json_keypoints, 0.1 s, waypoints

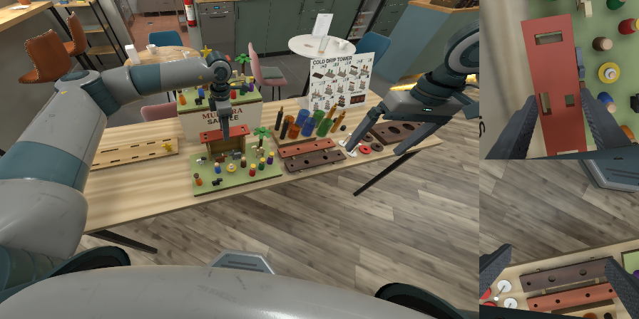R 479 -353 280, 0 0 -100, 0 100 0, 128. L 621 125 164, 0 0 -100, -93 -36 0, 57. Base. Camera 130 7 636, 60 7 -80, 11 -99 0
{"right": {"points": [479.6, -352.9, 399.9, 479.4, -426.8, 279.9, 479.4, -278.8, 280.0]}, "left": {"points": [620.8, 124.7, 284.1, 585.1, 110.7, 164.0, 657.2, 138.7, 164.2]}, "base": [0.0, 0.0, 0.000]}

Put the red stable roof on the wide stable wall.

{"right": {"points": [479.6, -352.6, 400.1, 479.6, -426.6, 280.1, 479.5, -278.6, 280.0]}, "left": {"points": [618.2, 126.7, 284.1, 587.5, 114.1, 163.9, 650.5, 138.5, 164.3]}, "base": [-0.3, 0.0, 0.000]}
